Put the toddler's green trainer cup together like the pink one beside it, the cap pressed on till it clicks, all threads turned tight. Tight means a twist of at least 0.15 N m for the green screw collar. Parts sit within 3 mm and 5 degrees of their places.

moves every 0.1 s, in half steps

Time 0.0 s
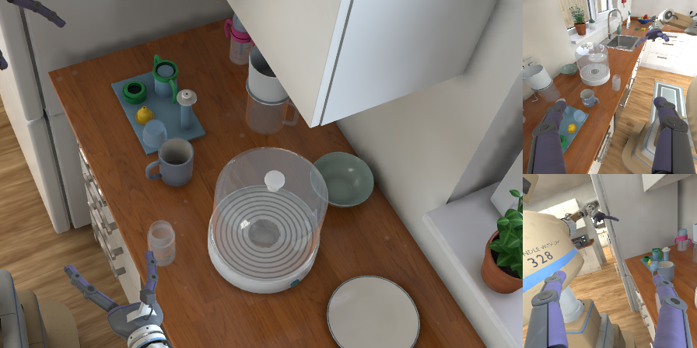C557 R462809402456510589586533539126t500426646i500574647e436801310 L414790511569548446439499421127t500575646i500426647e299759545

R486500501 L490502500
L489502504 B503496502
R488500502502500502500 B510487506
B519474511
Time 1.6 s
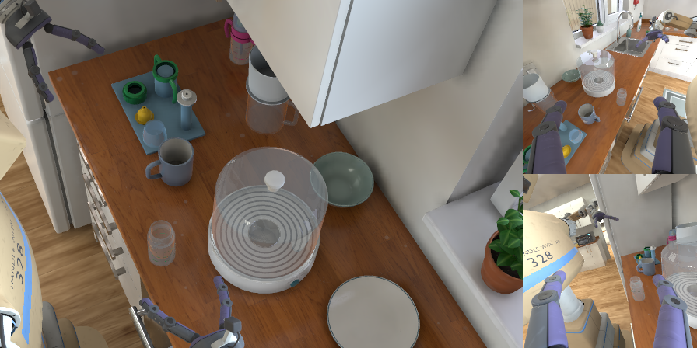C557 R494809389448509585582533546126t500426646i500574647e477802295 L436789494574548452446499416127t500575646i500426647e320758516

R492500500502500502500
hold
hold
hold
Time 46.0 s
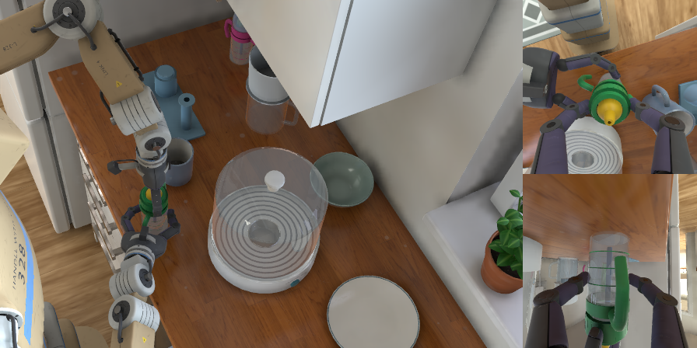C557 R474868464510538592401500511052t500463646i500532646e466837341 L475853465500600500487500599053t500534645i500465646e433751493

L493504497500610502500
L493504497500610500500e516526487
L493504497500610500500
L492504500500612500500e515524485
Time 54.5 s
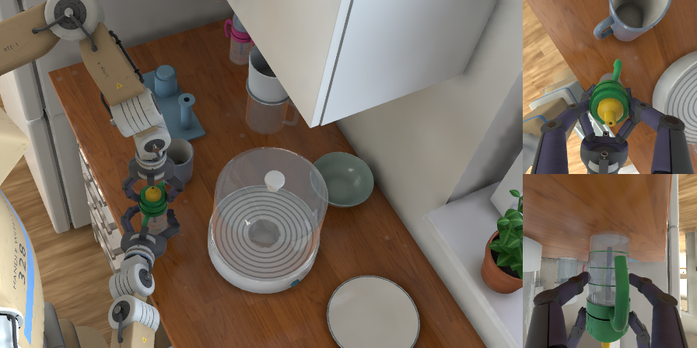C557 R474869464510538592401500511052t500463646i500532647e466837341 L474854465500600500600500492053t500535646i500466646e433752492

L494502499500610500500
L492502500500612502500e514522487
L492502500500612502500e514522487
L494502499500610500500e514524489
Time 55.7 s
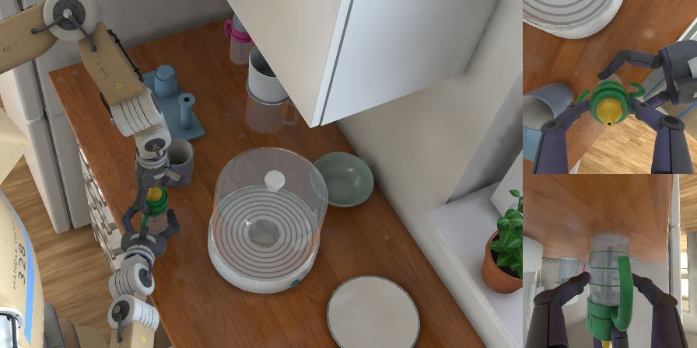C557 R474868464510538592401500512052t500464645i500533647e465837341 L474854465500600500454500411053t500535646i500466646e433750491

L493502497500502500500
hold
hold
R494502499502498498500 L494500499t500490498i500514497
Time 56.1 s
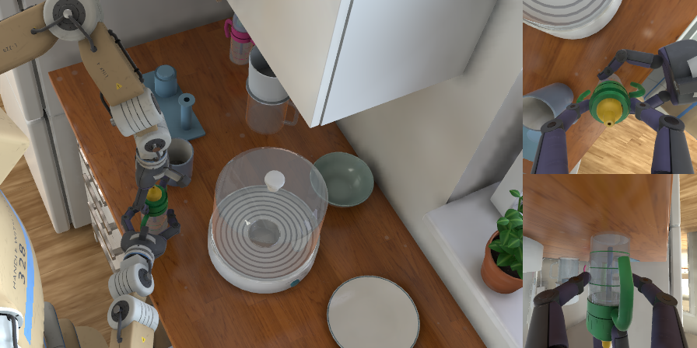C557 R474868464511538592401499512052t500464645i500533647e465837341 L474854465500600500454500411053t500535646i500466646e433750491

Lt500499500i500501500
L493498497t500502500i500498500
L491494498t500504500i500496500
L492472500500498502500t500508500i500492500
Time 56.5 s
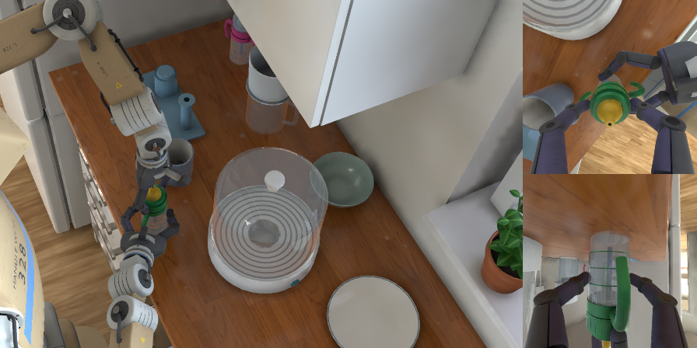C557 R474868464510537592401500511052t500464645i500533647e465837341 L475853465500600500453500412058t500538646i500463647e433750491

L493448504500490502500
L490428522500474500500t500504500
L487422546500456500500i500498500
L485440577500440502500
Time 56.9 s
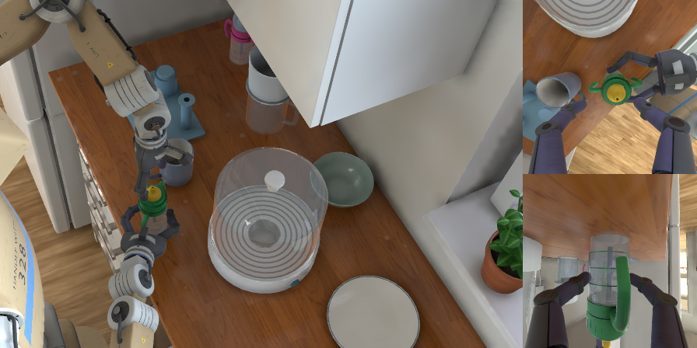C557 R474869464510537592401500511052t500464645i500533647e465837341 L474840470501600500469500405071t500544646i500457647e427742496

L485466595500432502500
L485496605500424502500e497540547
L483514606500422502500e505554544
L480530600501422504500
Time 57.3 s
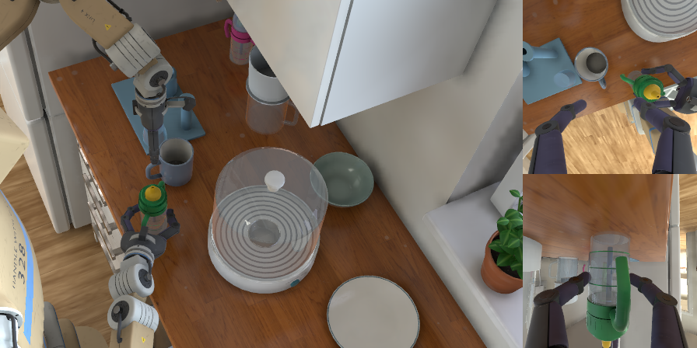C557 R474869464510537592401500511052t500464645i500533647e465837341 L473836491500600499520499402071t500544646i500457647e419744509

L479540598503422504500
L480550592503422504500
L479560586500424502500
L480570573500434502500
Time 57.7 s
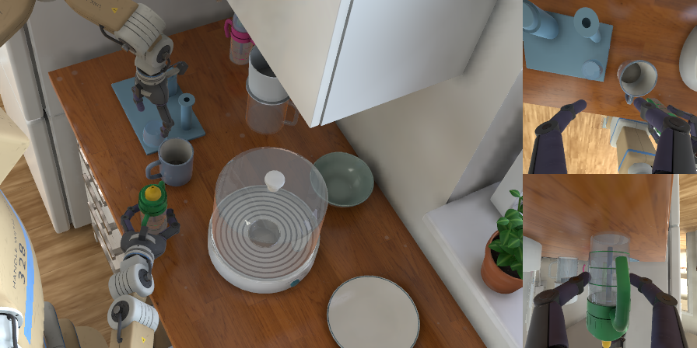C557 R474869464510537592401500511052t500464645i500533647e465837341 L471845511499600499569500427071t500544646i500457647e415753519

L479574559503446504500e536582499
R497502496 L483572536503460504500
L483566516500472502500
L484552499500484502500
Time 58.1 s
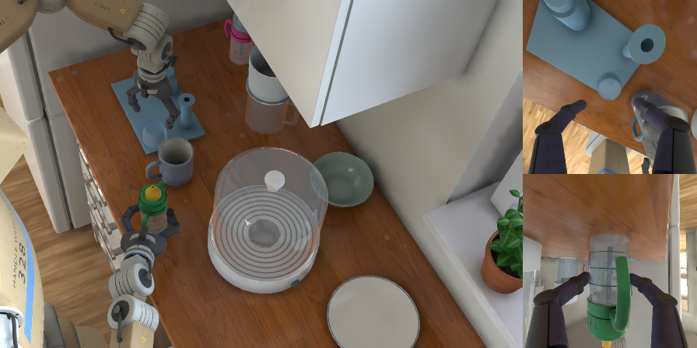C557 R474869464510537592401500511052t500464645i500533647e465837341 L470859523498600499589501454071t500544646i500457647e416765523

L482538489500494502500
L482522483
Rt500517497i500473492
hold
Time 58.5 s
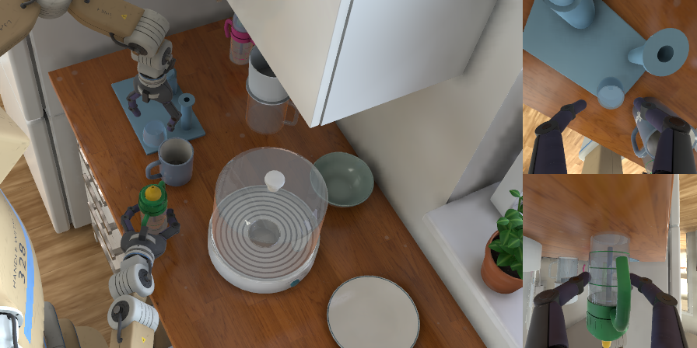C557 R474869464510537592401500511052t500464645i500533647e465837341 L470863524499600500591501458071t500544646i500457647e416768523

hold
hold
hold
L481506475
hold
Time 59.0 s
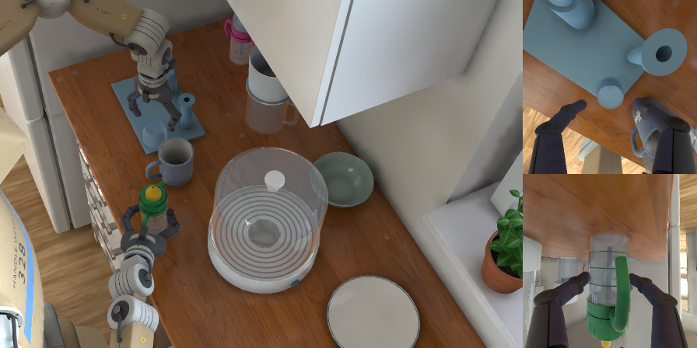C557 R474869464510537592401500511052t500464646i500532647e465837341 L471863523499600500591500458071t500544646i500457647e416768523

hold
hold
L480520480t500499500i500501500
L480536480t500495500i500507500
L480548480t500499500i500501500
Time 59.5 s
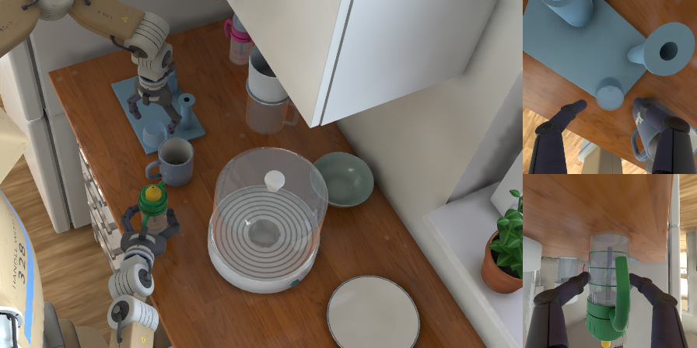C557 R474869464510537592401500511052t500464646i500532647e465837341 L470865523499600500591501458070t500544646i500457647e417769523

L480548480
L480540480
L481530479
L482518481
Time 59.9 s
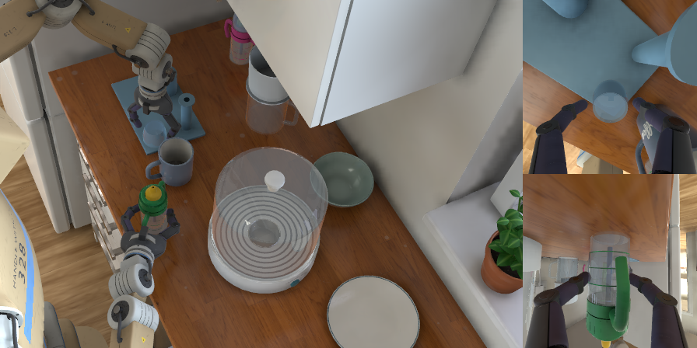C557 R474869464510537592401500511052t500464646i500532647e465837341 L470873523499600500591501458068t500543646i500459647e418774522

hold
L480506480
hold
Lt500494500i500506500
Lt500488500i500512500
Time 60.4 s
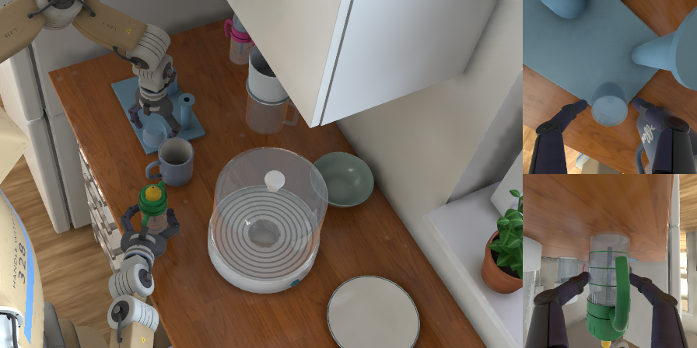C557 R474869464510537592401500511052t500464646i500532647e465837341 L471874523499600500591501458066t500541646i500459647e418774522

L477506476t500488500i500512500
Lt500499500i500502500
Lt500497499i500507499
L479506478t500493498i500512497
Lt500491498i500513497
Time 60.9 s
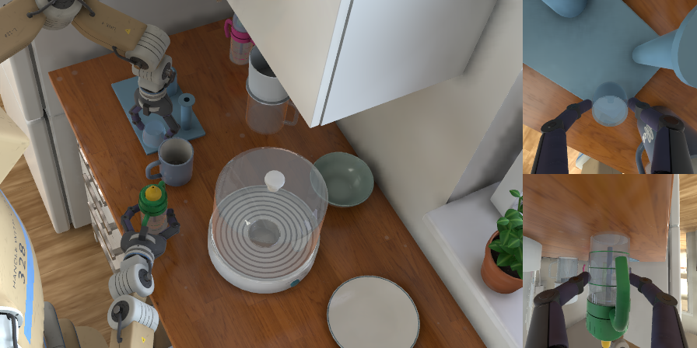C557 R474869464510537592401500511052t500464646i500532647e465837341 L470874523499600500591501458051t500534646i500467646e418774523

Lt500490498i500514497
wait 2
L479500478
L479478476e531510473
L481450475e527496474
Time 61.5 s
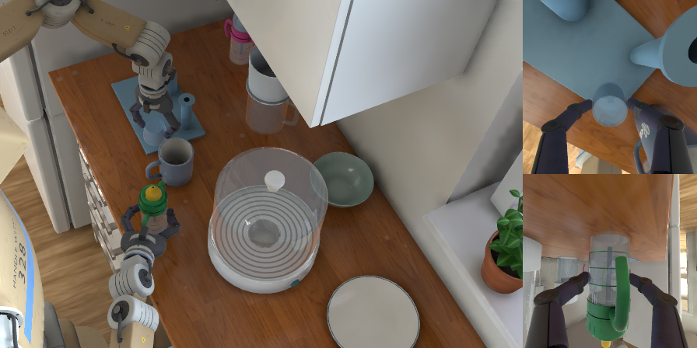C557 R474869464510537592401500511052t500464646i500532647e465837341 L471871523500600500591500459049t500533646i500468646e418774523

L479424468
L481404455
L479404439e532448459
L481406426e537446452
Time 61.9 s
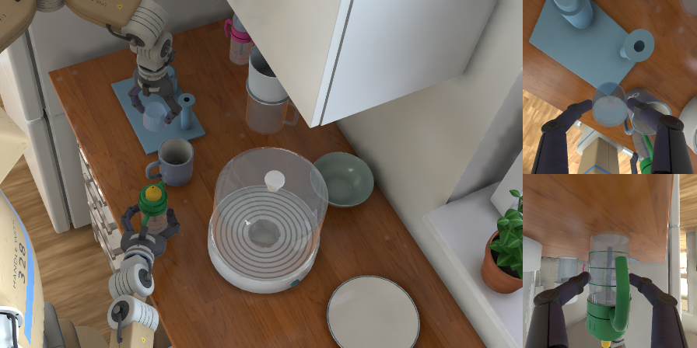C557 R474869464510537592401500511052t500464646i500532647e465837341 L471850519501600500591499459049t500533646i500468646e415763523

L482416414499506506500e543448442
L482428404e546452435
L485438395e549458429
L488448390499504504500e552462424
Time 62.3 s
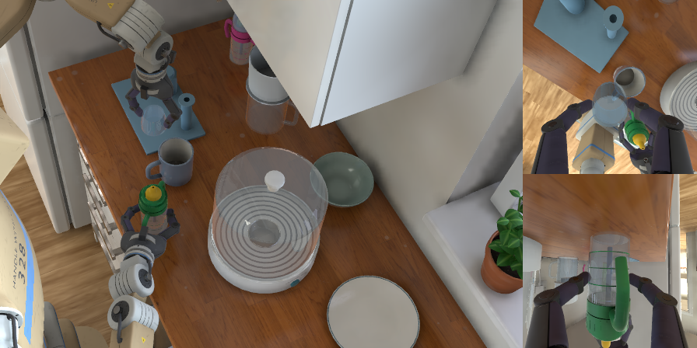C557 R474869464510537592401500511052t500464646i500532647e465837341 L472836504500600500591500459049t500533646i500468646e416750517

L489460386e553472422
L492470383e555478417
L495482385498500502500e558490415
L497496384e558502415
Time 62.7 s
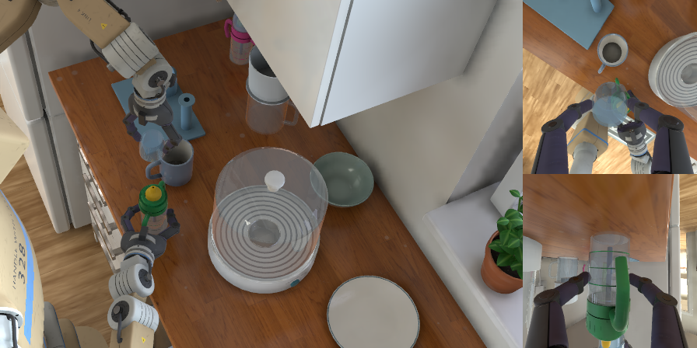C557 R474869464510537592401500511052t500464646i500532647e465837341 L473828479500600500591500458049t500533646i500468646e421742505

L497518395500500502500e560522422
L496538411
L495554448
L494562479
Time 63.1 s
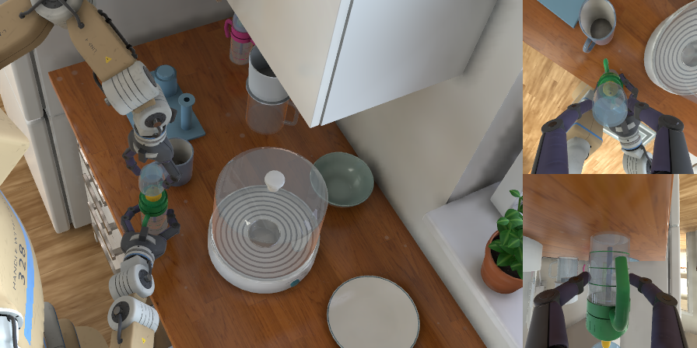C557 R474869464510537592401500511052t500464646i500532647e465837341 L474836464499600501591501458049t500533646i500468646e429745495

L491550498
L490532500
L490518500
L492512500
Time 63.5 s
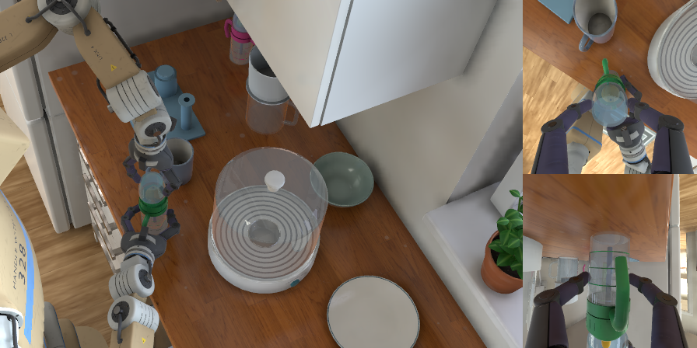C557 R474869464510537592401500511052t500464646i500532647e465837341 L474841465499600500591501458050t500533646i500467646e431749496

L491508498
L491508498
hold
hold
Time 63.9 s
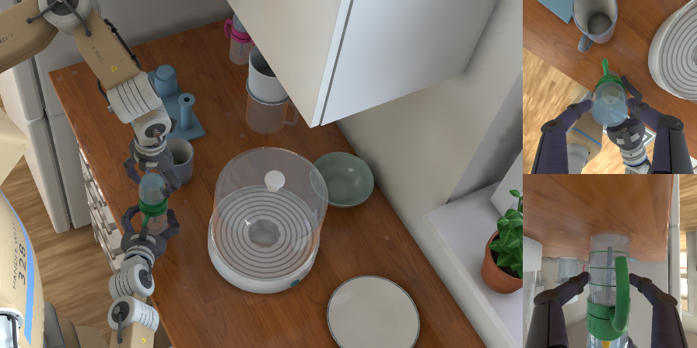C557 R474869464510537592401500511052t500464646i500532647e465837341 L474842465500600500591501458051t500534646i500467646e431750496

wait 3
L491502498
hold
hold
L494506499500506500500
L494510501500512500500
L494510499500522500500
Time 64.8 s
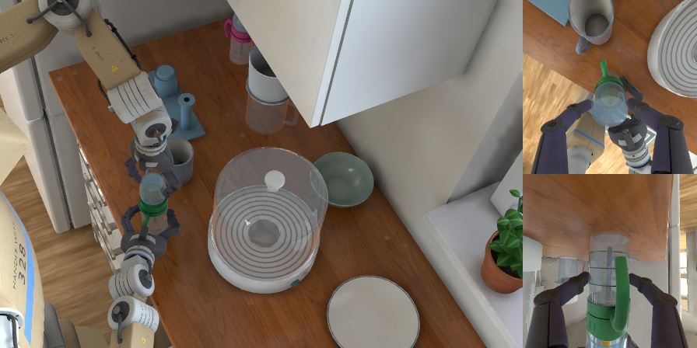C557 R474869464510537592401500511052t500464646i500532647e465837341 L474843465500600500588500453051t500534646i500467646e431750496

L493510497500530502500
L491508498500542502500
L491508498500552500500
L491508498498556500500
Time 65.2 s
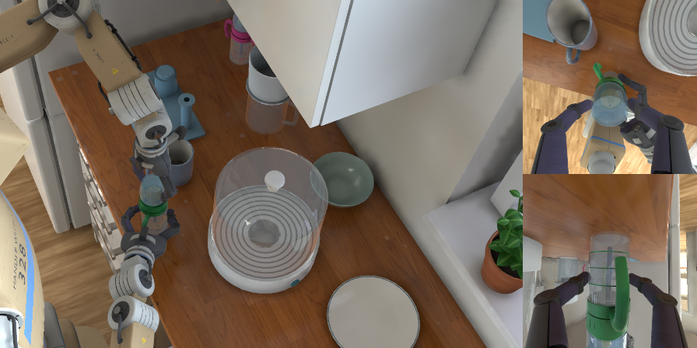C557 R474869464510537592401500511052t500464646i500532647e465837341 L474845465500600500569500427051t500534646i500467646e431749495

L493508497500552500500
L493506497500540500500
L491508498500530500500
L491506498500516502500
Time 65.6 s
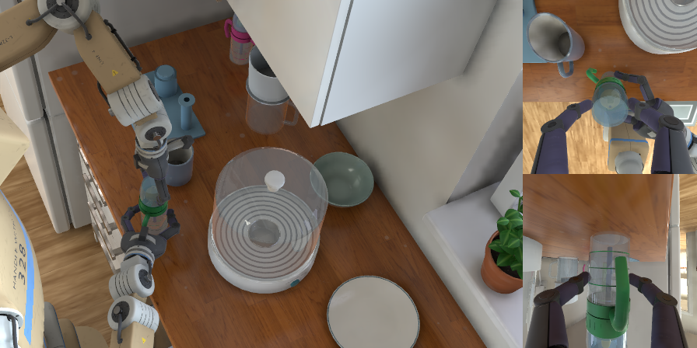C557 R474869464510537592401500511052t500464646i500532647e465837341 L475846465500600500546500411051t500534646i500467646e431748495

hold
hold
L492504500500498500500
hold
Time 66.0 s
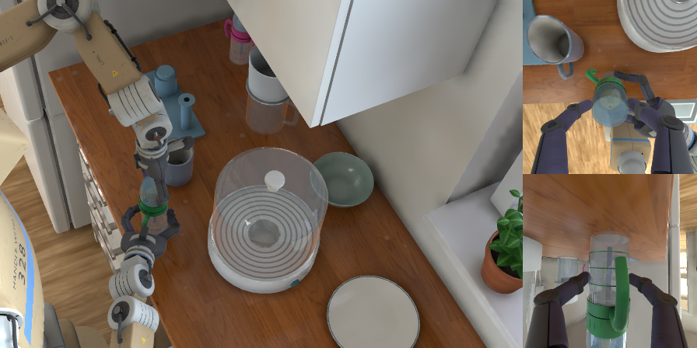C557 R474869464510537592401500511052t500464646i500532647e465837341 L475845465500600500546500411051t500534646i500467646e431748494

hold
Lt500487498i500518496
Lt500479494i500530490
L491506498t500471491i500540485
L491510498i500540484
L491516498
L491520498
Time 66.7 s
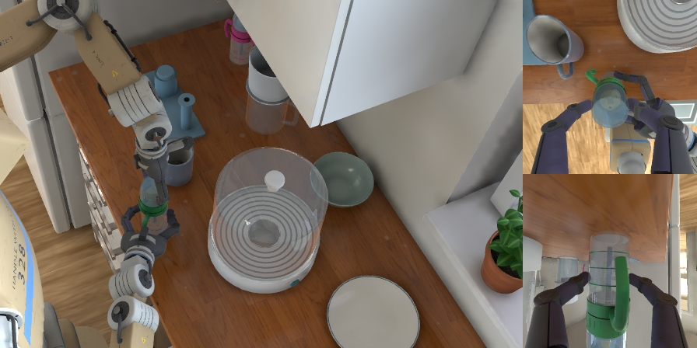C557 R474869464510537592401500511052t500464646i500532647e465837341 L475846465500600500546500411049t500533645i500468646e431749494

L491524498t500472491
L491528498
L492530500
L490530500
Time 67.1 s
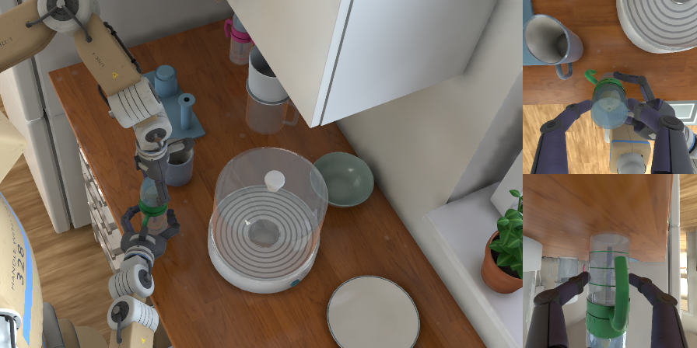C557 R474869464510537592401500511052t500463646i500532647e465837341 L475847465500600500546500411049t500532645i500467645e432749494

L490528500
L490518500
L490510500
L490504500
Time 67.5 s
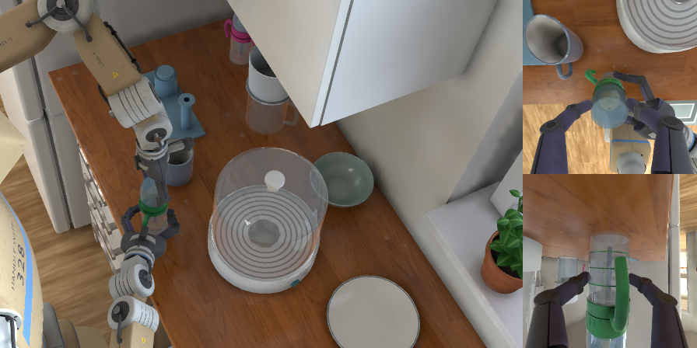C557 R474869464510537592401500511052t500464646i500532647e465837341 L475846465500600500546500411049t500532645i500467645e431749494

L490498500
L490496500
hold
hold
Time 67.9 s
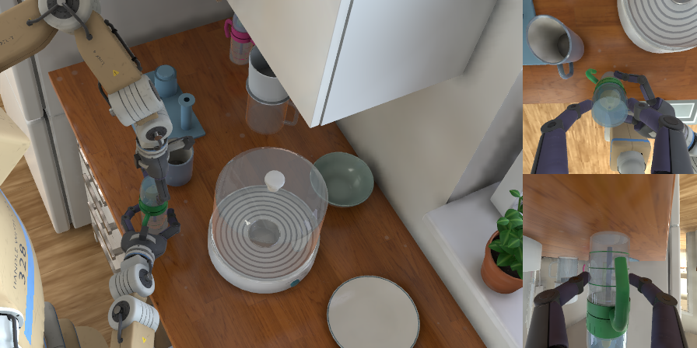C557 R474868464510537592401500511052t500464646i500532647e465837341 L475846466500600500546500411049t500532645i500468646e431749494

L491498496
hold
hold
Rt500513498i500479494 L491502498t500479494i500531490
R496502499t500504500i500493499 L491504498t500493499i500511498
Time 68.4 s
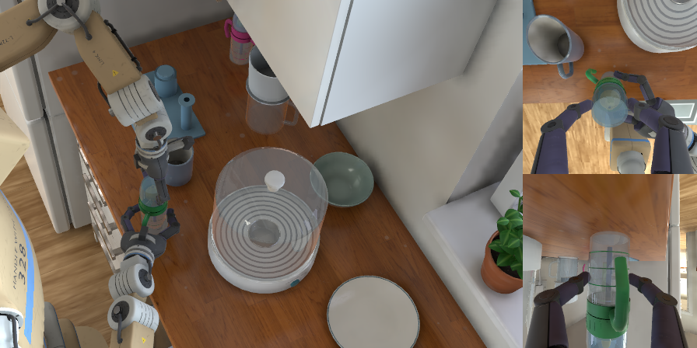C557 R474868464510537592401500511052t500463646i500532647e465837341 L475845465500600500546500411049t500532645i500467646e431748494

Rt500499500i500501500 Lt500501500i500499500
R495498497500500500500t500497500i500503500 L491498498t500503500i500497500
R494494481t500495500i500505500 L491478498t500504500i500496500
R494490460t500484499i500519499 L491454498500498500500t500512500i500488500
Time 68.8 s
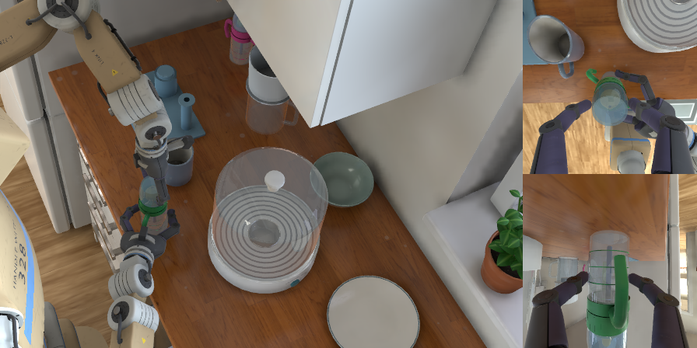C557 R474868463510538592401500511059t500460646i500535647e466837340 L474844466500600500546500411056t500536646i500464646e431747494

R489484437t500486500 L483430497498488492500t500510500i500490500
R487480425t500492500i500513500 L469420496498476482500t500507500i500493500e467462519
R487478425i500504500 L451432498496462472500e455468540
R488480431 L436448497493452465500e451480551
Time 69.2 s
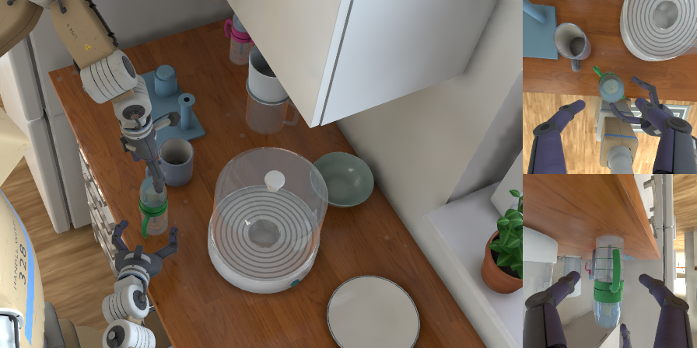C557 R473864451510538592401500511089t500447646i500552647e466835326 L472830465509600500555495417075t500546646i500455646e421737501

R488488443 L434466499489454466500e457494550
R492492459 L440472498488460472500
R493498477 L450476494490470480500
L458480492491478486500
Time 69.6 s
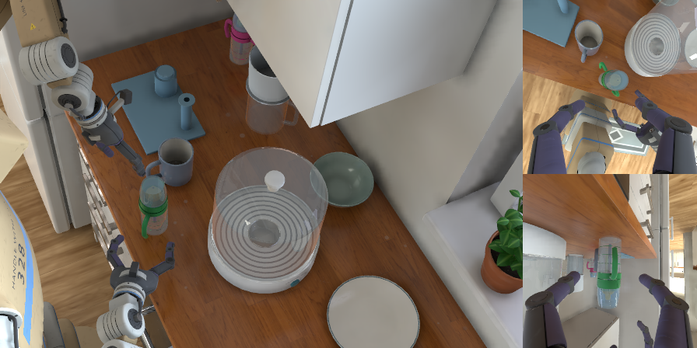C557 R471861440510538592401500511089t500447646i500552647e466833317 L461823466532595499574474438075t500546646i500455646e410732508

L474488493494488493500
hold
L494500493500500500500
R496502499
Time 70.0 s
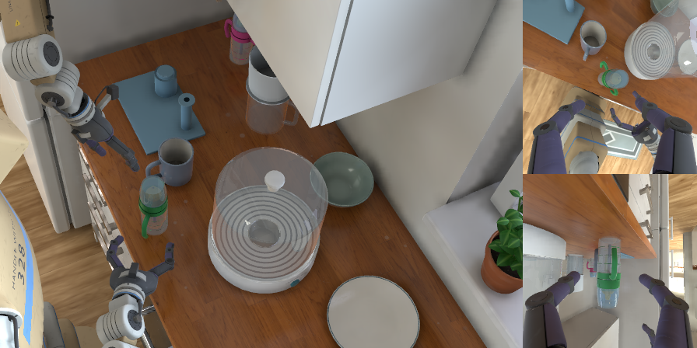C557 R471861440510538592401500511089t500447646i500552647e466833317 L457821466538593499577468444075t500546646i500455646e407731509

hold
hold
hold
R494502499 L492500491
R491504498 L492498489
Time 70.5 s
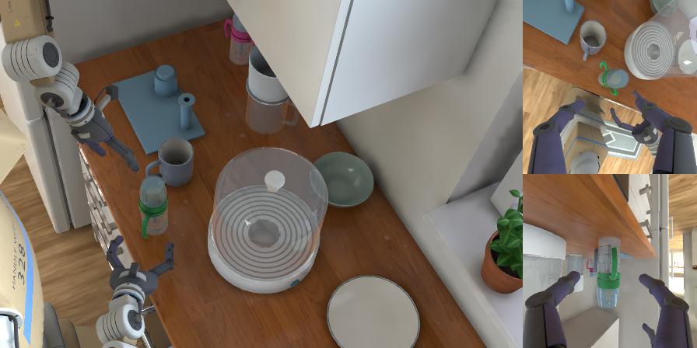C557 R471861440510538592401500511089t500447646i500552647e466833316 L457821466538593499577469444075t500546646i500455646e407731509

hold
hold
hold
hold
